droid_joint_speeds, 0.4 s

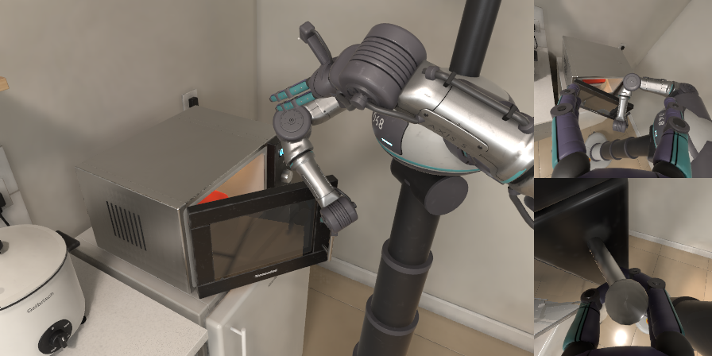R joints 68 4 45 101 85 90 126, 134 -143 1029, -24 -69 -68, -94 34 0, 0, tips 0 4 90, 8 -1 93, -8 -1 93. L joints 122 62 87 101 -23 -60 71, 315 106 1493, 9 -92 -37, -88 -25 41, 83, tips 0 50 96, 8 -49 97, -8 -49 97. Torso joints 614. Camera 495 598 1671, -21 -82 -54, -97 24 1

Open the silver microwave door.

[-0.13, -0.22, 0.34, -0.50, 0.35, -0.02, 0.17, 0.93, 0.000, 0.000, 0.000, 0.000, 0.000, 0.000, 0.000, 0.005, 0.000, 0.00, 0.00, 0.00, 0.00, 0.00, 0.00, 0.00, 0.00, 0.000, 0.000, 0.000, 0.000, 0.000, 0.000, 0.000, 0.000, 0.000, 0.000]
